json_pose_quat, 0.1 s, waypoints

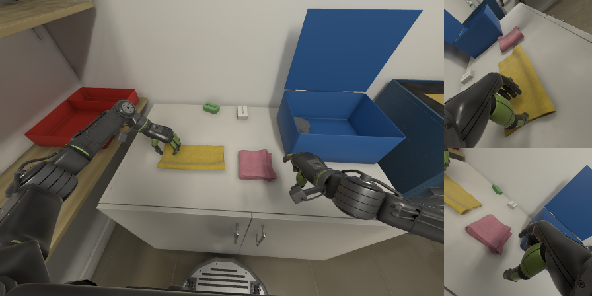R 401 -198 125, 27 8 -96, 94 16 28, 54, tips 15 -1 125, 15 94 125, 7 43 74, -10 41 66, -21 39 60. L 540 254 41, -3 -2 -100, -7 100 -2, 42, tips 15 -18 124, 21 -74 125, 4 -75 125, -13 -75 122, -28 -77 109. Base. Head 3 49. Camera 101 4 582, 66 3 -75, 5 -100 0
{"right": {"position": [0.401, -0.198, 0.125], "rotation": [0.081, 0.636, 0.758, 0.120], "gripper": 0.054, "thumb": [0.015, -0.001, 0.125], "index": [0.015, 0.094, 0.125], "middle": [0.007, 0.043, 0.074], "ring": [-0.010, 0.041, 0.066], "little": [-0.021, 0.039, 0.060]}, "left": {"position": [0.540, 0.254, 0.041], "rotation": [0.014, 0.035, -0.999, 0.010], "gripper": 0.042, "thumb": [0.015, -0.018, 0.124], "index": [0.021, -0.074, 0.125], "middle": [0.004, -0.075, 0.125], "ring": [-0.013, -0.075, 0.122], "little": [-0.028, -0.077, 0.109]}, "base": [0.000, 0.000, 0.000], "head": [0.049, 0.850]}

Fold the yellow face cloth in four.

{"right": {"position": [0.401, -0.198, 0.126], "index": [0.015, 0.093, 0.125], "little": [-0.020, 0.039, 0.059]}, "left": {"position": [0.539, 0.253, 0.037], "rotation": [0.015, 0.024, -1.000, 0.010], "gripper": 0.038, "thumb": [0.015, -0.020, 0.124], "index": [0.021, -0.073, 0.125], "middle": [0.004, -0.074, 0.125], "ring": [-0.013, -0.074, 0.122], "little": [-0.028, -0.076, 0.109]}, "head": [0.032, 0.844]}
